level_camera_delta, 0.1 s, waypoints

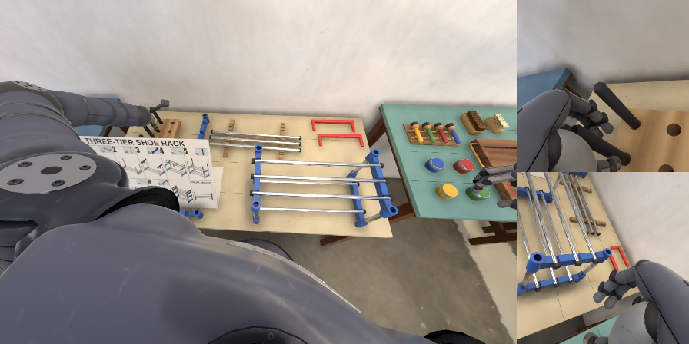R 540 409 148, 0 100 0, -65 0 76, 36, tips 15 21 124, 24 72 126, 6 72 125, -10 40 66, -21 39 60. L -484 669 588, -7 99 15, 64 16 -75, 26, tips 15 -26 124, 23 -68 126, 6 -68 125, -10 -40 66, -21 -39 60. Base. Head 25 63. Camera 751, 0 89 45, 100 0 0

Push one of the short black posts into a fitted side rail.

R500500500500500500499t500500500i500500500m499500500r500500500l501500499 L500500500499500500486t500493500i500510500m500507500r500500500l500500500 B500500500 E498500
